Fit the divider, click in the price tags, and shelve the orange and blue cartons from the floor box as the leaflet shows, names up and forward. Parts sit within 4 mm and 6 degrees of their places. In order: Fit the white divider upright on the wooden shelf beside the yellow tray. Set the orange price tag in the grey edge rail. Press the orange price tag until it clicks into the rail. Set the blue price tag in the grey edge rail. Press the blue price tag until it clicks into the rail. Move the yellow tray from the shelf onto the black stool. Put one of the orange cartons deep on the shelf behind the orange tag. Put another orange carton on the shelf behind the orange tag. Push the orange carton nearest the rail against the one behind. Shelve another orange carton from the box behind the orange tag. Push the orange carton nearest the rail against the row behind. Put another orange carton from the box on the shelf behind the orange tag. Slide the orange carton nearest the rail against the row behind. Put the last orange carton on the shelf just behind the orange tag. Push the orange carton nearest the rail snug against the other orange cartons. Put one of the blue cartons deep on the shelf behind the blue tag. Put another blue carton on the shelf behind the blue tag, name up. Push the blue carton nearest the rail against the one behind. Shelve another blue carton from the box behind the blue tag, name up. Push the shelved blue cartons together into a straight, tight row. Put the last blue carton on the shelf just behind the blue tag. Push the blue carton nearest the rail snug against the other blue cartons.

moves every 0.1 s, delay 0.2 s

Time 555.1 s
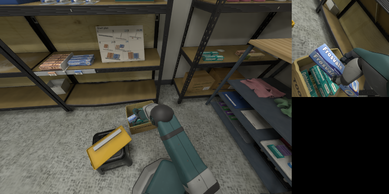C549 R476706376507599515439492579041t515519624i521574625m504575625e516584301 E535549

R477451492499496500500
R476451491499496500500
R476451491499496500500
R476451491500496500500
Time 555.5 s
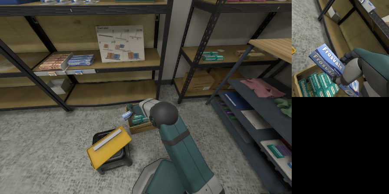C549 R464682372506599514434493575041t515519624i521574625m504575625e515571293 E535549

R476451492500496500500
R476451491499496499500
R477451491499496499500
R476450491500496500500
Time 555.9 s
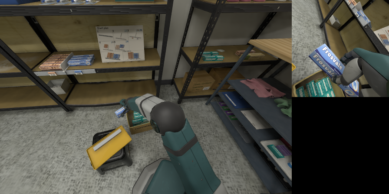C549 R456664369506599514430494572041t515519624i521574625m504575625e515561284 E535549

R476451491500496500500
R476451491499496500500
R477451491499496500500
R477451492499496500500
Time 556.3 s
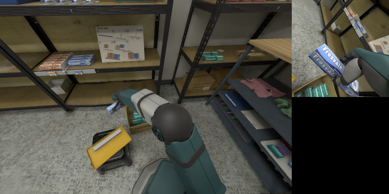C549 R446643365506599514426495567041t515519624i521574625m504575625e516555278 E535549

R476450492499496500500
R476451491499496500500
R477451490500496500500
R477451491500496500500
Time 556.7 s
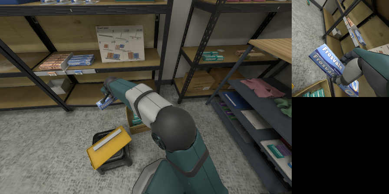C549 R434620361506599513422496563041t515519624i521574625m504575625e514553274 E535549

R476451491500497500500
R477453492499497500500
R481459493499497500500
R485468494500498500500
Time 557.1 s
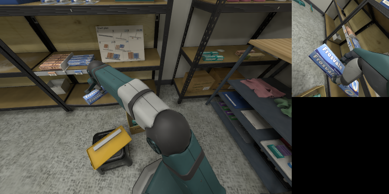C549 R425600357505599513419497559041t515519624i521574625m504575625e510556274 E535549

R492482496
R497494498
hold
hold
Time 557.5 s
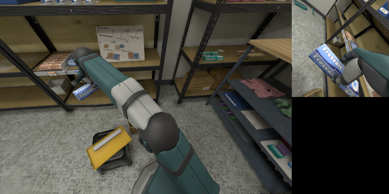C549 R422593356505599513418497557041t515519624i521574625m504575625e507559275 E535549

R500499500 B499500499
B497500497
B491500492
B485500488
B479500485
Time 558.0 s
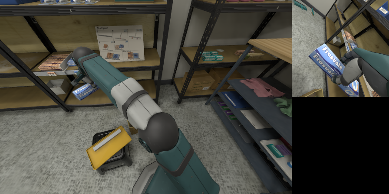C549 R422593356505599513418497557041t515519624i521574625m504575625e507559275 E535549

B473500483
B467500477
R501499500 B461500473
Rt499513498 B456500467
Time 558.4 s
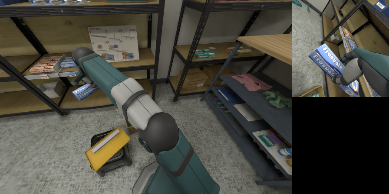C549 R422593356505599513418497557041t515519624i521574625m504575625e507559274 E535549

B452500461
B448501454
B444501448
B439502444
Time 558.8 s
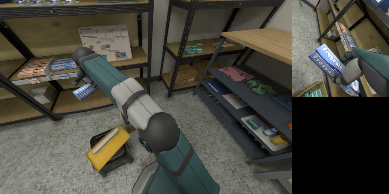C549 R422593356505599513418497557041t514519624i521574625m504575625e507559273 E535549

R500499500 B436502440
B433503436
B431503433
R501499500 B429503430
